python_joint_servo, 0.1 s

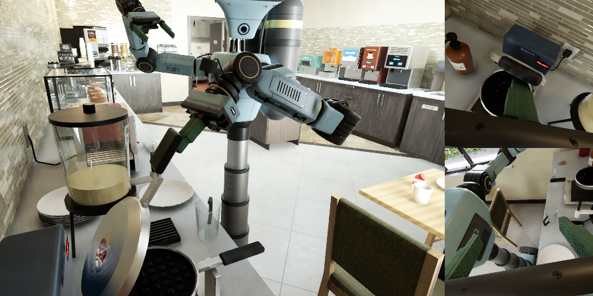R joints 91 28 -44 95 -46 90 -21, 332 -40 626, -37 75 -55, 92 37 -13, 110. L joints -10 75 33 111 -123 70 30, 458 574 425, 76 25 -60, 31 -95 0, 0. Torso joints 515. Camera 602 1048 607, -42 -84 -36, -90 44 2
right.servo_j([1.593, 0.497, -0.761, 1.653, -0.797, 1.578, -0.372])
right.gripper.move(0.110)
left.servo_j([-0.178, 1.307, 0.583, 1.930, -2.154, 1.217, 0.525])
left.gripper.move(0.000)
torso.move(0.515)

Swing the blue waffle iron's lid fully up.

right.servo_j([1.592, 0.498, -0.760, 1.650, -0.796, 1.580, -0.375])
left.servo_j([-0.131, 1.597, 0.344, 1.806, -2.068, 0.981, 0.705])
